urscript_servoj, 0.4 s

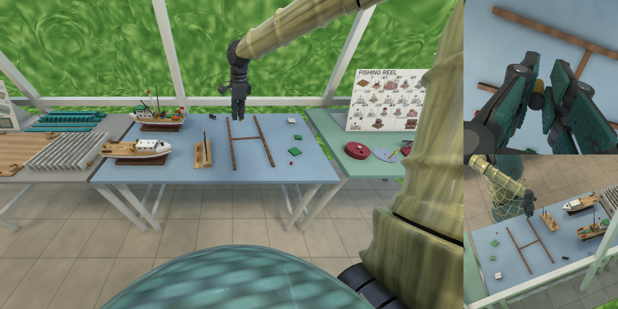R joints 144 22 32 101 -40 -61 -50, 736 -141 1045, 0 -1 -100, 100 -1 0, 15. Torso joints 557. Base. Camera 131 -14 1408, 70 -12 -71, -16 -99 0
servoj([2.5128, 0.3771, 0.5562, 1.7650, -0.7023, -1.0733, -0.8739])
rq_move(221)
set_torso([0.557])
set_base([0.000, 0.000, 0.0000])

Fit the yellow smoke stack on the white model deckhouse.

servoj([2.4403, 0.2933, 0.6938, 1.7088, -0.7114, -1.1011, -1.0467])
rq_move(255)
set_base([0.000, 0.000, -0.0002])
